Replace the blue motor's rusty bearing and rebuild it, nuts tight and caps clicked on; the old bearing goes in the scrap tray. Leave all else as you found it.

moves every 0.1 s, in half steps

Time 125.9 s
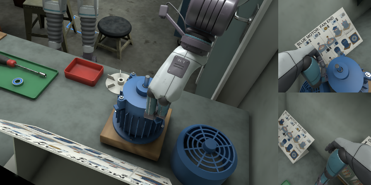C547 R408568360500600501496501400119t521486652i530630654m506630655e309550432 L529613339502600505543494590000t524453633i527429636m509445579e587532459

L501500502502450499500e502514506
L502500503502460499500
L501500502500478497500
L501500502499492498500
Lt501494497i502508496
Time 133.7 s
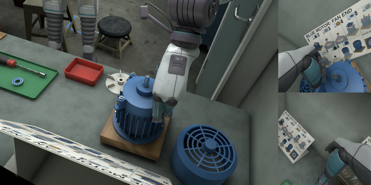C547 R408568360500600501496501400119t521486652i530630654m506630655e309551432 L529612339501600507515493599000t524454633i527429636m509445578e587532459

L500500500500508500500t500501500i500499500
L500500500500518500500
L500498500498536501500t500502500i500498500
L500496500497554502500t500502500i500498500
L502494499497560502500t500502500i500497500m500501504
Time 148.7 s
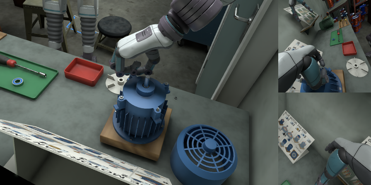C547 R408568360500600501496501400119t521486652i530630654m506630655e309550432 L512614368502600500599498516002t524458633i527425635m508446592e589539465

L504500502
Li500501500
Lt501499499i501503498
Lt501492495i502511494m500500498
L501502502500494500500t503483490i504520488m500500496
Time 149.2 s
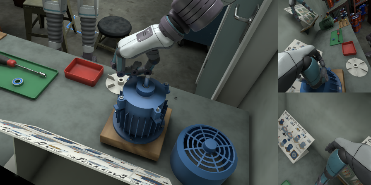C547 R408568360500600501496501400119t521486652i530630654m506630655e309550432 L513614368502600500599498517000t524455633i527427636m508446591e589539465

L501500502500484500500t504476485i506526483
L503500500500460503500m500500496
L504500502498436504500t504475485i505526482m501500496
L504500502496428505500m501500496
L502500503495434506500t505476485i505523484m500500496
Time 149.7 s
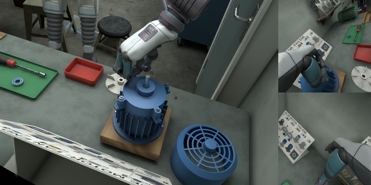C547 R408568360500600501496501400119t521486652i530630654m506630655e309550432 L513614368499600500580501560000t525453633i528430635m509446585e594536474

L499502506495442504500m500500496
L499502506495444504500m500500496
L499502506495444504500i505524483m500500497e508514529
L496502505497444502500m500499497e504530522
L496504505496444501500e499536513
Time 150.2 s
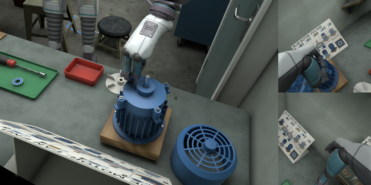C547 R408568360500600501496501400119t521486652i530630654m506630655e309550432 L513613369498600496538505592000t524453633i527430636m509445579e597538482

L496504505494438499500
L495502504494432499500
L494502502496436501500e483542480
L494502502497450500500
L496502501499466498500
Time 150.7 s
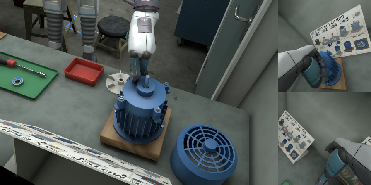C547 R408568360500600501496501400119t521486652i530630654m506630655e309550432 L513613369500600492486508599000t524453633i527429636m509445579e594547479

L496502501499484498500
hold
hold
Lt503480488i504521486
Lt501492496i502509495
Lt500501500i499500500
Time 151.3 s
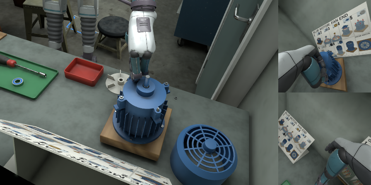C547 R408568360500600501496501400119t521486652i530630654m506630655e309550432 L513613369501600491482509598000t524453633i528429636m509445579e593548478

Li499499500
Lt500501500
Lt500502500i500498500
Lt500504500i500497500
Li500497500
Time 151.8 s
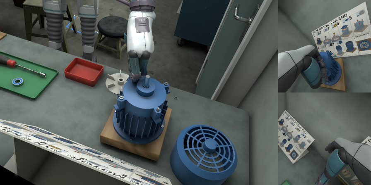C547 R408568360500600501496501400119t521486652i530630654m506630655e309550432 L513614369501600492482509598000t524455633i527427636m509445579e593548478

Lm500501505
Li500499499m500502509
Li500500499m500501511
hold
Lm500499505
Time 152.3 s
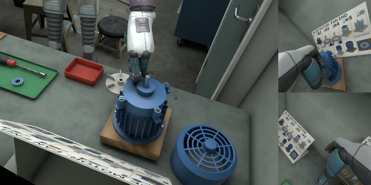C547 R408568360500600501496501400119t521486652i530630654m506630655e309550432 L513614369501600492482509598002t524458633i527425635m509446590e593548478

L500500500500506500500
L500500500500514500500m500500502
L502498499503536500500
L502496499504560499500
L503492498503570500500
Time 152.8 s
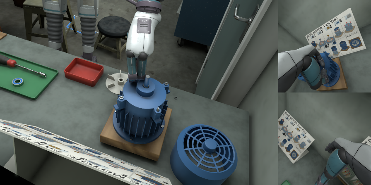C547 R408568360500600501496501400119t521486652i530630654m506630655e309550432 L512613369501600493509506599002t524458633i527425635m509446592e595545481

L503494498504566502500
L503496498504560502500e506474501
L500500497504558502500
L500498497503558500500
L500498497504560499500
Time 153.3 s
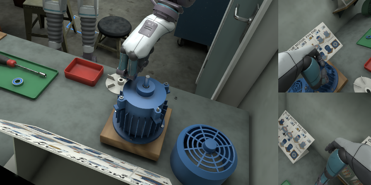C547 R408568360500600501496501400119t521486652i530630654m506630655e309550432 L513613369499600497562503579002t524458633i527425635m509446593e596540481

L500498497504562499500
L498498497504562499500
L496500498505566496500
L496500498504580495500e464542440
L496500498504590492500
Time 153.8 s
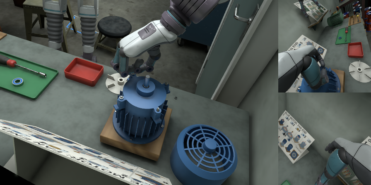C547 R408568360500600501496501400119t521486652i530630654m506630655e309550432 L513612369502600499596499527002t524458633i527425635m509446593e590546470

L496502501504590492500
L496502501503584493500
L497504500501570494500
L498506501502552496500
L498504501502530496500
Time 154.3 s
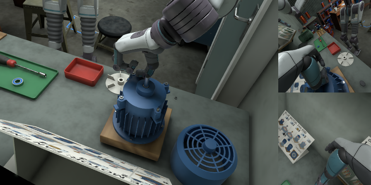C547 R408568360500600501496501400119t521486652i530630654m506630655e309550432 L513614369505600496591494460002t524458633i527425635m509446593e580552455

hold
hold
hold
hold
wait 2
L503498500t500498500i500502500
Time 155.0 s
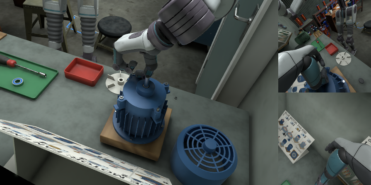C547 R408568360500600501496501400119t521486652i530630654m506630655e309550432 L512614369506600497589493455002t524458633i527425635m509446593e579552453

Lt500495500i500505500
hold
Li500505500
L502500499500494500500t500497500i500500499
L502500499500480500500t501500499i501502498
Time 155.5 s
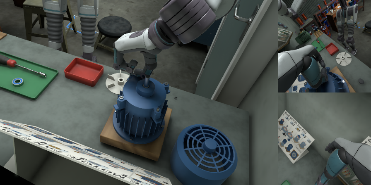C547 R408568360500600501496501400119t521486652i530630654m506630655e309550432 L513613369506600497591493459000t524453633i527428636m509446593e579552454

L502502499501448502500t501497498i501506497m500500497
L502502499502418506500t501494497i501509496m500501496
L504500499499404508500t501493496i501508496e553478580
L506500501496404508500t501492496i502508496m500500496
L506500501496412508500m500500496
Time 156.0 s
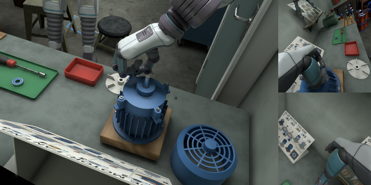C547 R408568360500600501496501400119t521486652i530630654m506630655e309550432 L513614368503600501594497534000t524454633i527429636m509446587e589548469

L504500502496424508500m500500496
L502500503493432507500m500500496
L502502503494436505500e521486546
L501502504495438504500m500500496e512510541
L501502504495436504500e505528534
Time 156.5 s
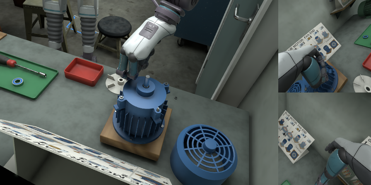C547 R408568360500600501496501400119t521486652i530630654m506630655e309550432 L513613369498600498556503582000t524454633i528429636m509446581e595546482

L498502504494436502500e498544528
L498502504493436500500m500498498e493548517
L498502504494430499500
L495502504494428499500
L497502502496440498500
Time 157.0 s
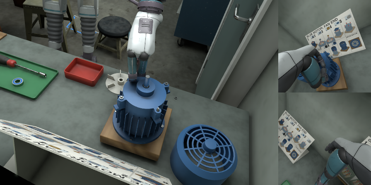C547 R408568360500600501496501400119t521486652i530630654m506630655e309550432 L513613369499600492497508600000t524453632i528429636m509445579e593557485

L496502501497456500500
L496502501499476498500
hold
hold
Lt501495498i501507497
Lt500498499i500502499
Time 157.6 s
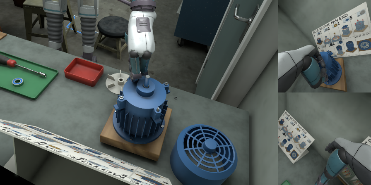C547 R408568360500600501496501400119t521486652i530630654m506630655e309550432 L513613369501600492482508598000t524453632i528429636m509445579e590562482

Lt500501500i500499500
hold
Lt500502500i500499500
Lt500502500i500498500
Lt500502500i500497500
Lt500502500m500501504
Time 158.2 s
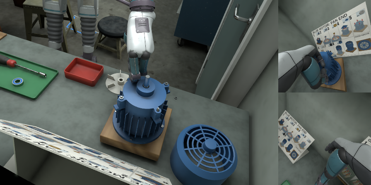C547 R408568360500600501496501400119t521486652i530630654m506630655e309550432 L513614369501600492482508598000t524456632i528426636m509445579e590563482

Li499499500m500501508
L500500500500506500500t500501501m500502509
L502500499500518500500t500501501m500500508
L502496499503542500500m500500506
L503494500504566499500i500500499
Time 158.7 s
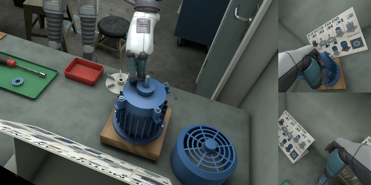C547 R408568360500600501496501400119t521486652i530630654m506630655e309550432 L512613369501600493505507600001t524458633i527425636m509446591e592559484

L504492499503574500500
L503494498504570502500m500499501
L502496496504566502500e507466493
L502498496506564501500
L502498496506564501500
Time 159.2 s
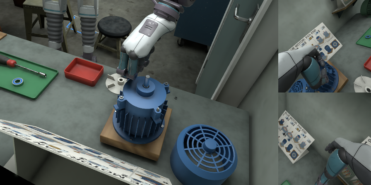C547 R408568360500600501496501400119t521486652i530630654m506630655e309550432 L513612369499600497563503577002t524458633i527425635m509445593e595550484

L499500498504566499500
L498498497503568498500
L498498497505572496500
L499500498505584494500
L497500500505594494500
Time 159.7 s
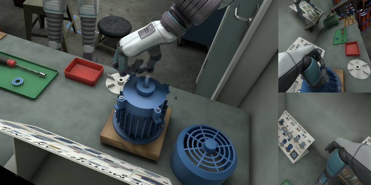C547 R408568360500600501496501400119t521486652i530630654m506630655e309550432 L513612369503600499598498518002t524458633i527425635m509445593e588556472

L494500499503592493500e448520417
L494504499503586493500
L497502500503568493500
L498506501502548496500
L501502502502528496500
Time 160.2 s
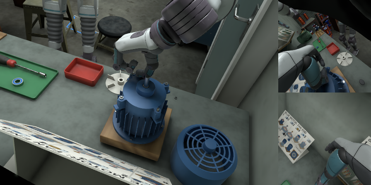C547 R408568360500600501496501400119t521486652i530630654m506630655e309550432 L513613368505600496590494457002t524458633i527425635m509445593e577560456

hold
hold
L498502501
L498500501500500500500
L500500500
Lt500497500i500502500
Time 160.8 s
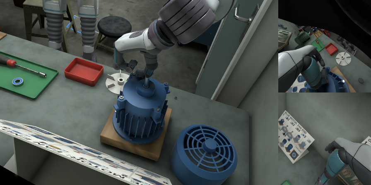C547 R408568360500600501496501400119t521486652i530630654m506630655e309550432 L513613369506600497589493455002t524458633i527425635m509445593e576560454

Lt500495500i500504500
Li500504500
Lt500496500i500505500
Lt500497500i500499500
Lt501499499i501502499
Lt501496497i501505497m500500497
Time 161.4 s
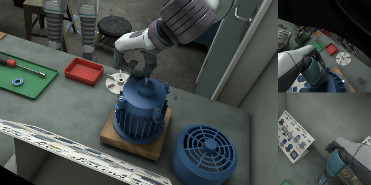C547 R408568360500600501496501400119t521486652i530630654m506630655e309550432 L513613369506600497589493455000t524453634i527428636m509445593e576560454

Lt502494496i502508496m500501496
Li501508496
Lt501492496i501509496m500500496
L500500500500498500500m500500496
L500500500500492500500m500500496
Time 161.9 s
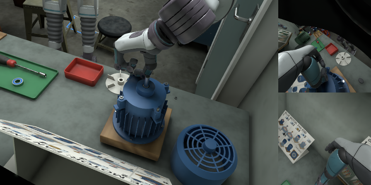C547 R408568360500600501496501400119t521486652i530630654m506630655e309550432 L513613369506600497589493456000t524453633i527428636m509446587e576560454

L502500499501472502500m500500496
L502502499501438504500e537490548
L503502498499410506500m500500496
L504502499499400508500
L504502499497402510500m500499497
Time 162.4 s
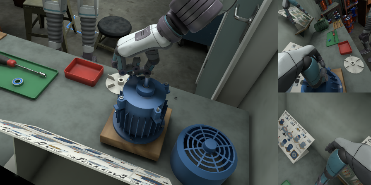C547 R408568360500600501496501400119t521486652i530630654m506630655e309550432 L513613369504600501599496514000t524453633i527429636m509446581e586557468

L504502499496414508500
L503502500495426506500
L503502500495430506500
L501502502494432505500
L501504502494434505500e511508539
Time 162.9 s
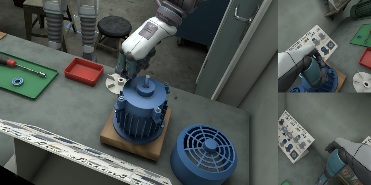C547 R408568360500600501496501400119t521486652i530630654m506630655e309550432 L513613369499600498565502576000t524453633i527429636m509445579e594551482

L500504503495436504500e499540533
L500504503494434502500e490556524
L500504503494428499500
L498504501494424499500
L498502501494434499500
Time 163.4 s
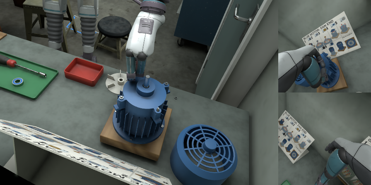C547 R408568360500600501496501400119t521486652i530630654m506630655e309550432 L513613369499600493506507600000t523453633i527428636m509445579e591563486

L498502501497452500500
L498502501499472498500
hold
hold
hold
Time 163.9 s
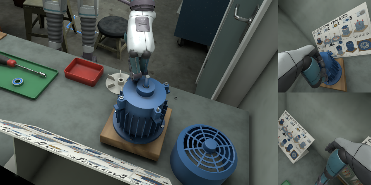C547 R408568360500600501496501400119t521486652i530630654m506630655e309550432 L513613369502600491482509598000t523453633i527428636m509445579e588570484

hold
L500502500t501496498i501506497
Lt500499500i500501500
L503502500500506500500t500501500i500499500
L503502500501518502500
L502498499503544500500t500502500i500498500
L503494498504568499500t500502500
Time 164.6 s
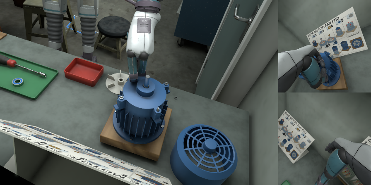C547 R408568360500600501496501400119t521486652i530630654m506630655e309550432 L513613369501600493505507600000t523454633i527427636m509445579e590566486

L503490498504576502500t500503500i499497500
L502492496504574502500i500499499m500501505
L502496496504570502500m500502509e507466490
L501498494504568502500t501501500m500502509
L501496494503568500500m500500508
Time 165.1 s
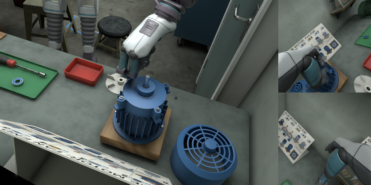C547 R408568360500600500496500400119t521486652i530630654m506630655e309550432 L513612369499600497566503575000t524457633i527425635m509447588e593556485

L499500498504570499500
L500496497505570496500t500501500
L498498497504578495500m499499502
L496498498505592494500
L496500498504598492500
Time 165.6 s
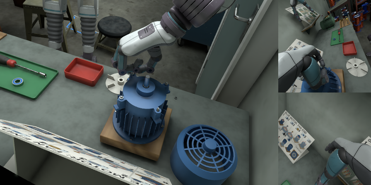C547 R408568360500600501496501400119t521486652i530630654m506630655e309550432 L513612369503600499599497510002t524458633i527425635m508446593e585562471

L495500496503592493500e446514415
L494504499503578493500
L497502500501558494500e469490446
L498502501502538496500
L501498502502518499500
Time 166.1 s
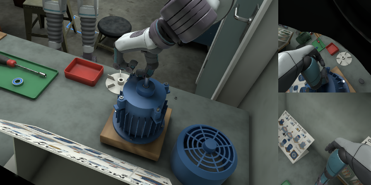C547 R408568360500600501496500400119t521486652i530630654m506630655e309550432 L513613369506600497589493456002t524458633i527425635m508445593e576563455

L501502502502506499500
hold
hold
hold
Lt500499500i500501500
Lt500496500i500504500
